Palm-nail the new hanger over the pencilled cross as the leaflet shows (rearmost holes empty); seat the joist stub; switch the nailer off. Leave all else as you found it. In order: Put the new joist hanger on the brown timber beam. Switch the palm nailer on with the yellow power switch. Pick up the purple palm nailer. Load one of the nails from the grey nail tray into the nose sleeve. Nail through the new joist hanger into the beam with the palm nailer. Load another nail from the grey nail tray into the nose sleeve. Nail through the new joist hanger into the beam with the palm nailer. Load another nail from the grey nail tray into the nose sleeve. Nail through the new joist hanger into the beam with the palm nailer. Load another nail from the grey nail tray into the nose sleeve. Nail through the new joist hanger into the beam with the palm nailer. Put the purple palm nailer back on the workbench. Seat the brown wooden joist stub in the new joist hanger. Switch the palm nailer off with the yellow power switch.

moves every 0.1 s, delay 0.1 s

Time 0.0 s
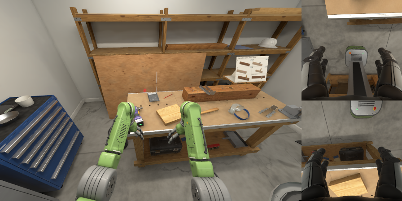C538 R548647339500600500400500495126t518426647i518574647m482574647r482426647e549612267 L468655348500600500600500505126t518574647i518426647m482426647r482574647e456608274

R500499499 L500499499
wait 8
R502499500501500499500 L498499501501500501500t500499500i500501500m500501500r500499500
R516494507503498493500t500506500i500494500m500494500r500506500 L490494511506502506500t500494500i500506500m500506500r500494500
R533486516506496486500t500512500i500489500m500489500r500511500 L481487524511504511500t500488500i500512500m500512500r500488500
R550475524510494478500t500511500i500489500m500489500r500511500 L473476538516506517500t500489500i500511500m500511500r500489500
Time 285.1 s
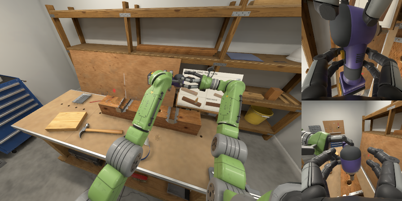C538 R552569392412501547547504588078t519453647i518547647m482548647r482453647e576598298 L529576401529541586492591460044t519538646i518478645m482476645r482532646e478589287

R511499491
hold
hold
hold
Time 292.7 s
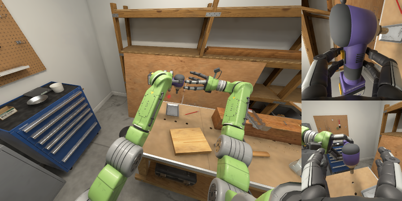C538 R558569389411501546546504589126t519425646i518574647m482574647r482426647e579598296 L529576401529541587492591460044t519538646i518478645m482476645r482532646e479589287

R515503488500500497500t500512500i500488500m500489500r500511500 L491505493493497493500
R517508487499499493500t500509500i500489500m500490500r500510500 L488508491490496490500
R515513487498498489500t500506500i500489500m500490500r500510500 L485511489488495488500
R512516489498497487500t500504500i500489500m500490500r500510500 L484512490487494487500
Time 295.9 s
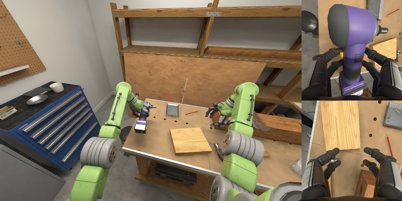C538 R602630362469595504499496600060t519462647i518538647m482538647r482462647e582591295 L488630377538591517592465481044t518536646i518476645m482474646r482530646e456591291

R504531494498497495500 L490535494486492498500
R502532497499499497500 L494543496489496499500
R500531498e498515499 L498545498493499500500
R499526498e498509498 L500540499496500500500
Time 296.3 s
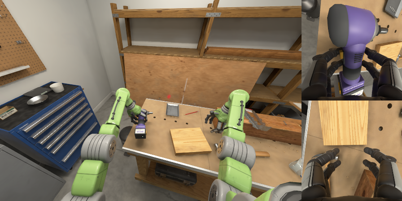C538 R605645360479598498493500600060t519462647i518538647m482538647r482462647e581600295 L483647375539592501592461503044t519536646i518475645m482474646r482530646e454592296

R499519497 L499530498
R499511497 L498520497i500536483m500537482
R499504497 L498511498
hold
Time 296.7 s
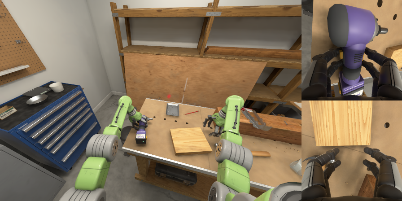C538 R605653360479598498493500600060t519462647i518538647m482538647r482462647e580603293 L483662375539592497592461505044t519535646i518475645m482474646r482530646e454597298

L499497498
hold
hold
hold
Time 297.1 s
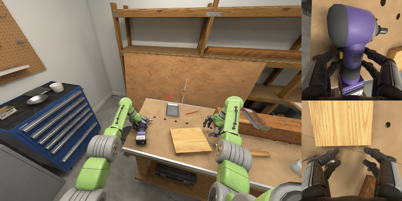C538 R605654360479598499493500600060t519462647i518538647m482538647r482462647e580603294 L483665375539592498592461504044t519535646i518475646m482473646r482529646e454599299

hold
R498498498 L498494499
hold
L498495499
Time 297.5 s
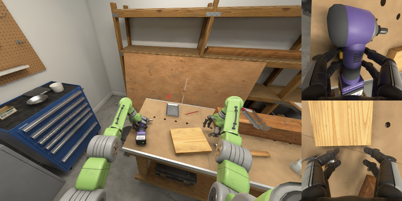C538 R605654360479598499493500600060t519462647i518538647m482538647r482462647e580603294 L483665375539592498592461504044t519535646i518475646m482473646r482529646e454599299

hold
hold
R499498498
L499496498
